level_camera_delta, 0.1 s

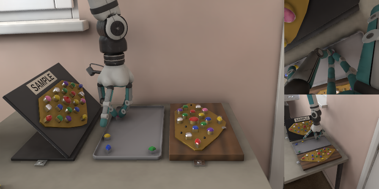R -88 333 851, 0 100 0, 100 0 4, 5, tips 0 -10 147, 113 -37 129, 7 8 147, -7 8 147, -111 -36 131. Base. Camera 1100, -2 31 95, 100 5 0

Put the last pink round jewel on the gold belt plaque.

R510502502500500500499t500500500i500500500m499500500r501500500l498500498
